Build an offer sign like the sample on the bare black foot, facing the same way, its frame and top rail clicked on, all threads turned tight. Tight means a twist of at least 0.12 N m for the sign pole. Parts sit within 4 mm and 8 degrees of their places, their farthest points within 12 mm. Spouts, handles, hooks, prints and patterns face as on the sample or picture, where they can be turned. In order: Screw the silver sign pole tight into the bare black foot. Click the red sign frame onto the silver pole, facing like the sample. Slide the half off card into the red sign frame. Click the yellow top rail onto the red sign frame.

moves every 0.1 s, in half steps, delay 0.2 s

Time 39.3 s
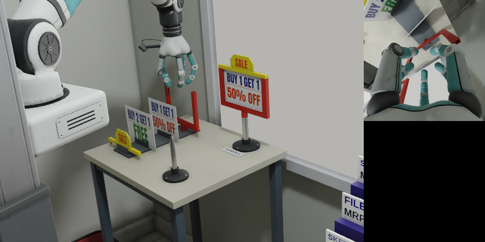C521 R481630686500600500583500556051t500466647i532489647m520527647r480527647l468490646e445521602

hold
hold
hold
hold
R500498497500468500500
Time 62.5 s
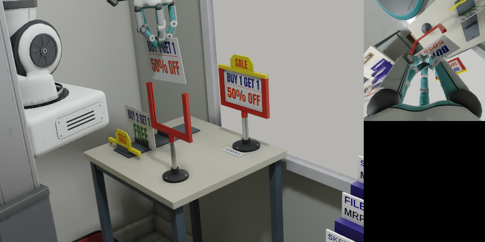C521 R475578605505600495578499562009t500489647i509497649m507511647r492511647l491498649e417470535

R503508500
R501508498
R500508497
R500512497
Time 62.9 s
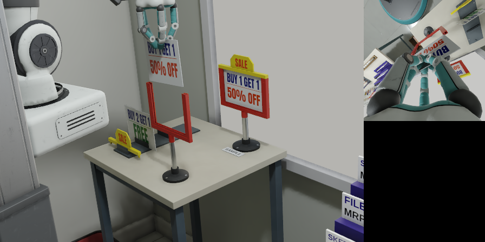C521 R475579606500600491579506561009t500489646i509497648m507511647r492511647l491498648e420471539

R498514499l505505496
R497512500
R497512500
R500514497502500501500t500503498
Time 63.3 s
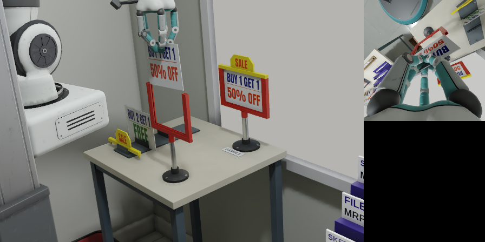C521 R475582606500600491579506561009t500489646i509497648m507510647r492511647l491498648e421471540

R503520492504500505500
R507522490506500505500i495506497
R506514492
hold
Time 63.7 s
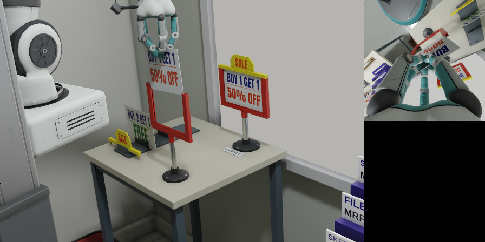C521 R475586606498600492579506561009t500488646i509497648m507510647r492511647l491498648e422471541

hold
R500502497
R502518494503500502500
R504536491506502505500
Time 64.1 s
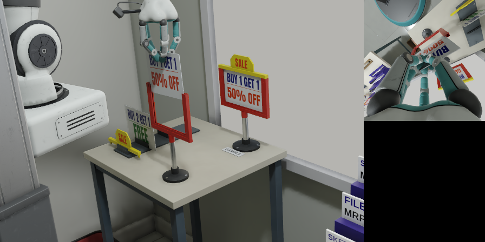C521 R476588605498600494579506561009t500488646i509497649m507510647r492511647l491498648e423471541

R504552491
R501558496503500502500
R500562497
R500560497
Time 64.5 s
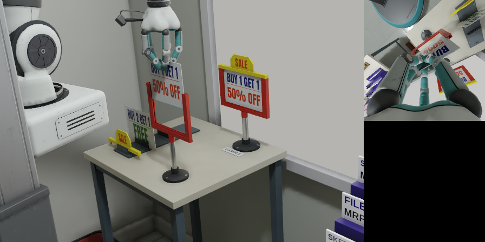C521 R476595604495600496580506560009t500488646i509497649m507510647r492511647l491498648e425472544

R500552497500500500500
R500540497
R500530497
R500522497
